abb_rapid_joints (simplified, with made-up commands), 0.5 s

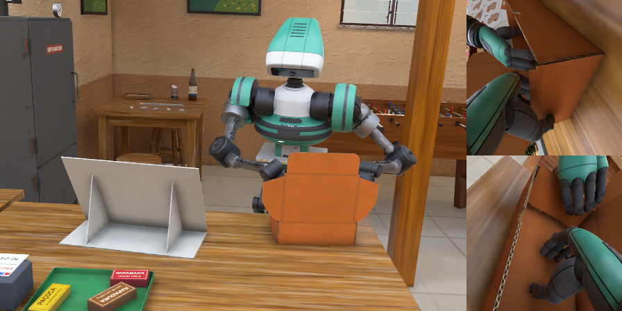R joints 61 4 -56 66 70 -71 -50, 511 114 797, 2 0 -100, -7 100 0, 51, tips 14 14 125, 21 80 125, 4 80 125, -12 81 121, -27 83 109. L joints -6 49 1 124 47 -42 -65, 501 274 838, 72 28 -63, -32 95 5, 17, tips 17 -34 122, 21 -67 125, 4 -65 124, -13 -63 122, -28 -65 110. Torso joints 221. Base. Camera 2089 284 1461, -93 -24 -26, -26 96 4
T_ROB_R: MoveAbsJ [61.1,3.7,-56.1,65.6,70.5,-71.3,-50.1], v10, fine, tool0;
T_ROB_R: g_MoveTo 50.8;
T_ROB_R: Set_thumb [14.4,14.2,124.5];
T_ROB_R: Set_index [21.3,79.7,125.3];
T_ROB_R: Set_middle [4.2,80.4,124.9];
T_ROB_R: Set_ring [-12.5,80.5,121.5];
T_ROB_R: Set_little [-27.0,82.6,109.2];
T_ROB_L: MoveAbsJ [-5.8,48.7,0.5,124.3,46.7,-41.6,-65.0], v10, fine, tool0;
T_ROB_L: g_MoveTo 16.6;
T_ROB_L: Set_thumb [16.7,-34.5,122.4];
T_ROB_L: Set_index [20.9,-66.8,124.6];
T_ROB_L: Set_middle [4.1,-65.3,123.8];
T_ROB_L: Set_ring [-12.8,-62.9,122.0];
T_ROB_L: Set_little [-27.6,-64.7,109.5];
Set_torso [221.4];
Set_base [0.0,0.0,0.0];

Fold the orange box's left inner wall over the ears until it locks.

T_ROB_R: MoveAbsJ [60.2,3.1,-56.1,63.3,71.1,-70.1,-52.5], v20, fine, tool0;
T_ROB_R: g_MoveTo 35.8;
T_ROB_R: Set_thumb [13.0,24.0,123.3];
T_ROB_R: Set_index [21.3,78.6,125.3];
T_ROB_R: Set_middle [4.2,80.5,124.7];
T_ROB_R: Set_ring [-12.4,80.5,121.5];
T_ROB_R: Set_little [-27.1,81.9,109.2];
T_ROB_L: MoveAbsJ [-4.1,48.6,-1.0,122.9,45.6,-42.5,-64.9], v20, fine, tool0;
T_ROB_L: g_MoveTo 0.0;
T_ROB_L: Set_thumb [18.2,-47.7,118.4];
T_ROB_L: Set_index [20.1,-55.1,122.5];
T_ROB_L: Set_middle [4.1,-62.3,123.9];
T_ROB_L: Set_ring [-12.8,-62.1,122.0];
T_ROB_L: Set_little [-27.6,-64.0,109.5];
Set_torso [220.3];
Set_base [0.0,0.1,0.0];
